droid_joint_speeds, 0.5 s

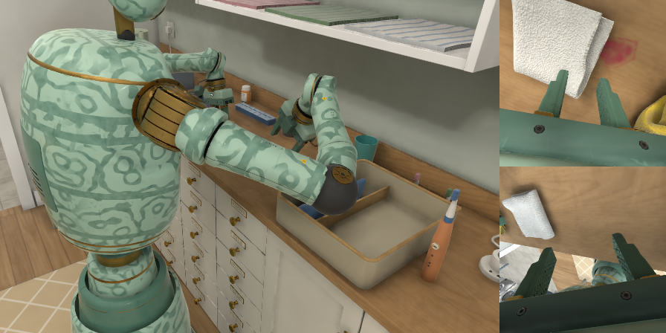R joints 68 51 -51 118 -115 99 28, 439 -145 138, -1 53 -85, 3 -85 -53, 70. L joints 73 51 -66 117 115 -104 99, 448 179 71, 2 -24 -97, -8 97 -25, 36. Torso joints 276. Base. Camera -200 -855 600, 52 70 -49, 81 -58 3

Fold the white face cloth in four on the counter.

[0.00, 0.00, 0.00, 0.00, 0.00, 0.00, 0.00, 0.36, -0.24, 0.06, 0.09, 0.07, -0.17, 0.14, -0.18, 0.73, -0.001, 0.000, 0.000, 0.000]
